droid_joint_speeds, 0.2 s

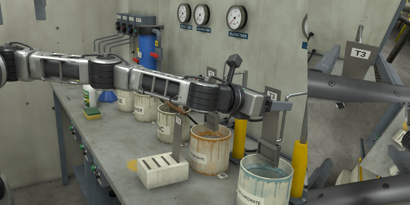R joints 150 5 -94 74 149 -106 76, 277 34 513, 0 0 -100, 0 100 0, 110. L joints 88 7 -90 28 10 -66 -93, 768 302 309, 70 69 -18, 71 -71 0, 72. Torso joints 476. Camera 739 -478 547, -32 89 -32, 94 34 0

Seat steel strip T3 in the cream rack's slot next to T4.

[0.00, 0.01, 0.00, 0.01, 0.00, 0.00, 0.00, 0.00, 0.00, -0.02, 0.00, -0.02, 0.00, 0.01, 0.00, 0.35, 0.000]
